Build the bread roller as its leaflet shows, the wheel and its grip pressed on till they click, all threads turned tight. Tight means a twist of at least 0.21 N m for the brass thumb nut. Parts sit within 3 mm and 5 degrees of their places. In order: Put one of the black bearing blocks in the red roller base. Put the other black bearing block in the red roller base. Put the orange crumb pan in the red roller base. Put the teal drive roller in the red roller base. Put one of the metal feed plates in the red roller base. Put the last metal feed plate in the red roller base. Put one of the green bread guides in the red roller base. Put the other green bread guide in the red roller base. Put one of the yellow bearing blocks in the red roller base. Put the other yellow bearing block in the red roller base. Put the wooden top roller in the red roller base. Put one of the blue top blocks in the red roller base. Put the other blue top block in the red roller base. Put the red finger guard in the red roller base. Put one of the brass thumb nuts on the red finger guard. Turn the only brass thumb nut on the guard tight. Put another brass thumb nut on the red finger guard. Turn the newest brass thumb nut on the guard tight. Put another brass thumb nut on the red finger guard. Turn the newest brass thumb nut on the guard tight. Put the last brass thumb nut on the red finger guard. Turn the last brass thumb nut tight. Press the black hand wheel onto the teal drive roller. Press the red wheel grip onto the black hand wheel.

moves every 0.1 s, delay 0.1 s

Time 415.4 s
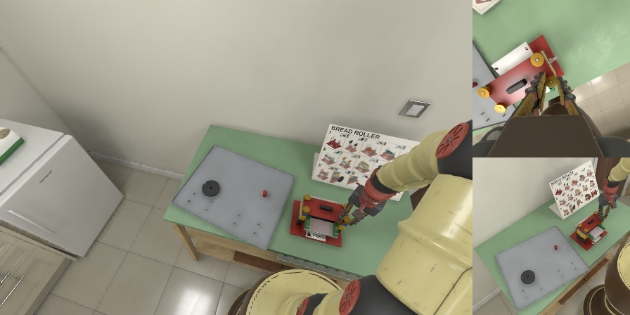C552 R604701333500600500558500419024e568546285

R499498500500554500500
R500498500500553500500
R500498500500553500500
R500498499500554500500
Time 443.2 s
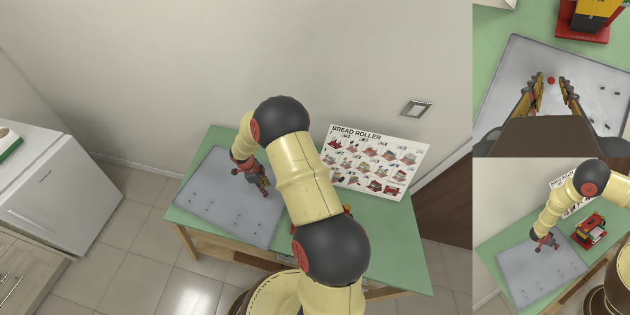C552 R531722379543590497491500400035e518572326

hold
hold
hold
R500506499
R500514500500501500500
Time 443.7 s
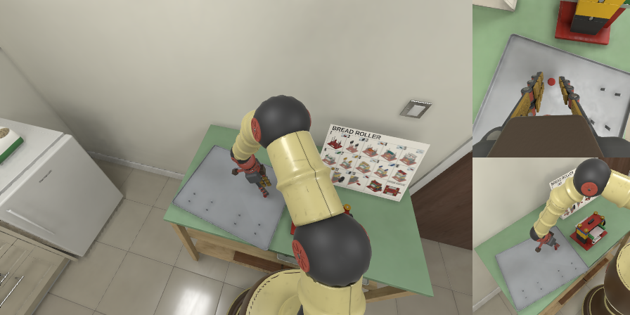C552 R531722380543590497491500400035e518572326

R500522499
R501522500500500500464
R501519499
R501513499
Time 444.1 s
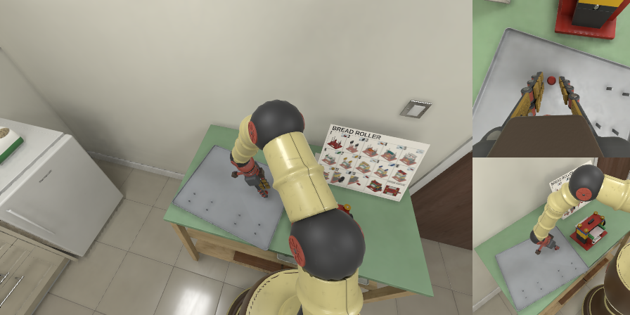C552 R531731379544590496491500400035e516579330

hold
R501501498
hold
hold
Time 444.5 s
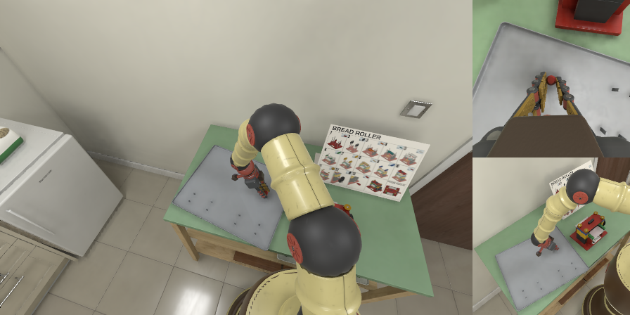C552 R531734380543590496491500400020e516580331

hold
hold
hold
R501489499
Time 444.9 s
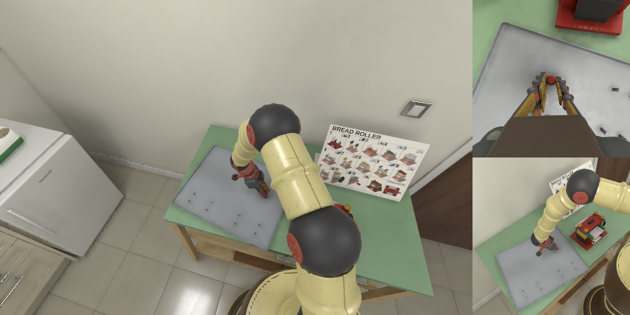C552 R531734380543590496491500400019e516580331

R502479499
R506466499500500502500
R514460498500501504500
R531462498501502510500
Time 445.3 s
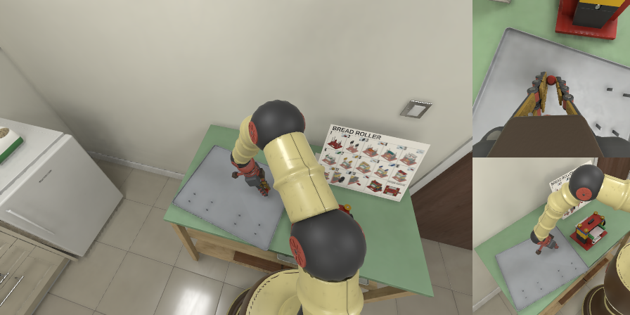C552 R532725379542591497491500400019e520571326

R547471498502502515500
R557478498502502518500
R558479499502502519500
R556479498502503518500
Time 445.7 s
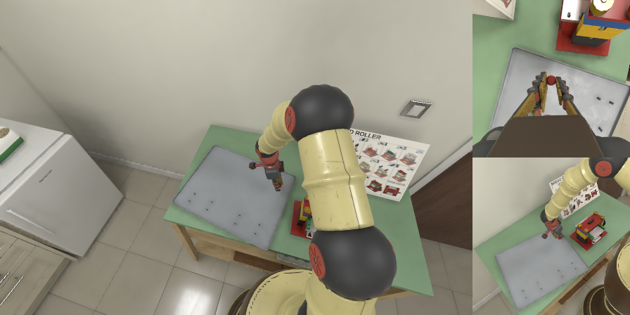C552 R550714379522597499488501401019e540559319

R555478498502502518500
R555478498502502518500
R555477498503502518500
R555478498503502518500
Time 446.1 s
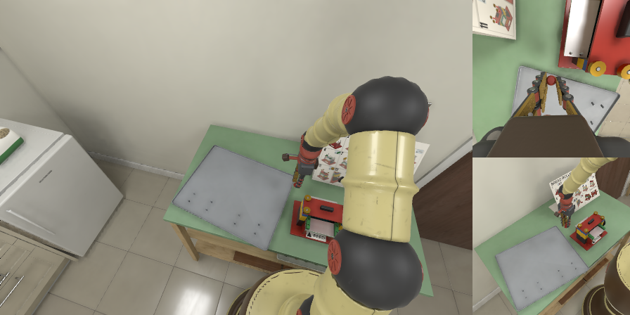C552 R572706379497600502484501401019e560554312

R555479497503502518500
R555482494503502519500
R553485490503502520500
R550491484503502520500
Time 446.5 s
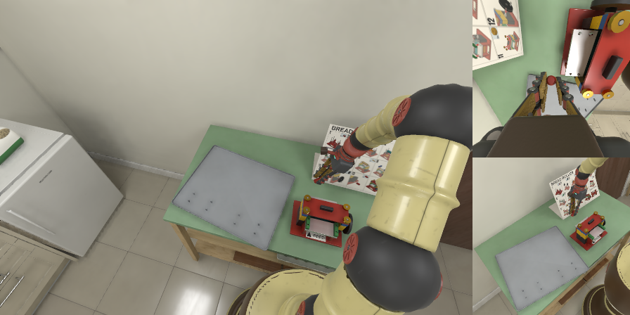C552 R594698377471596507481501402019e579557308

R547496478503502520500
R542503471504502520500
R537508466504502520500
R532515460504502519500
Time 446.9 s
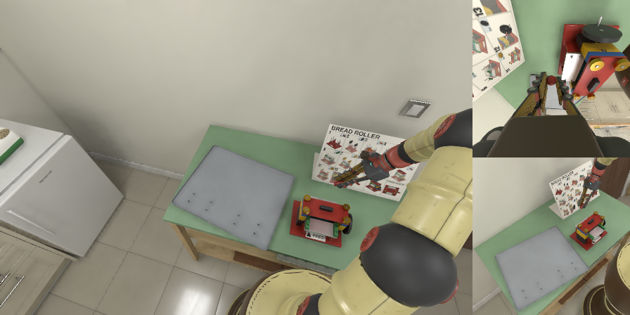C552 R612698368446583513478501403019e599567304

R529519456504502519500
R525523453504502519500
R523525451504502519500
R522526451504501518500
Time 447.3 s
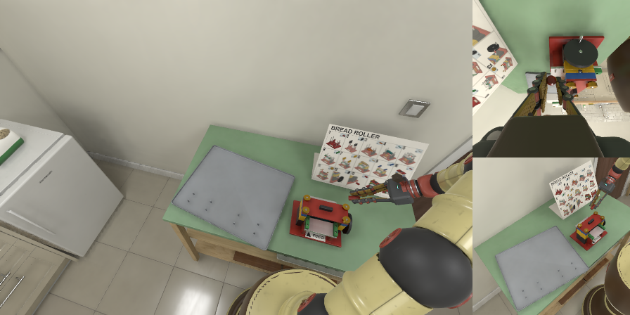C552 R624705351427565520474501403019e619583298

R521528452503501517500
R517535461502501514500
R511543472502501510500
R504542485501500505500
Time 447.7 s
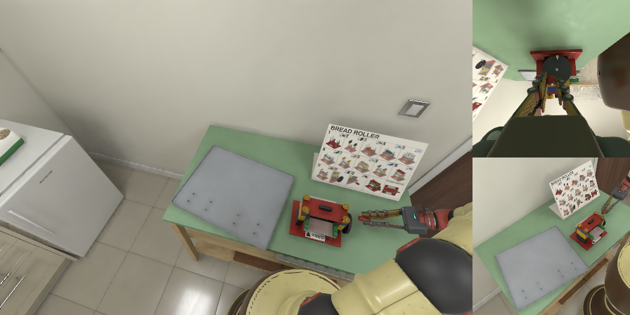C552 R632718334415546525472500404019e633605291

R499536494
R498524499
R497514499
R499504499
